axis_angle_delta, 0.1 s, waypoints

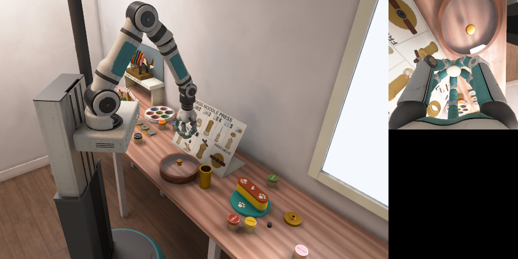R 395 238 181, 0 0 -100, -81 59 0, 27, tips 0 -20 147, 20 -7 146, 13 18 147, -12 18 146, -20 -6 147. Base. Camera 427 -1064 1004, 0 85 -52, 100 2 4

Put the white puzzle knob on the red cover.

position: 4.0 -3.6 0.0; rotation: -0.71 -0.69 0.12 0.4; gripper: 1.2; thumb: 0.0 1.1 -0.6; index: -1.5 0.5 -0.9; middle: -0.9 -1.5 -0.9; ring: 0.9 -1.1 -0.7; little: 1.5 0.5 -0.9
base: 0.0 0.0 0.0
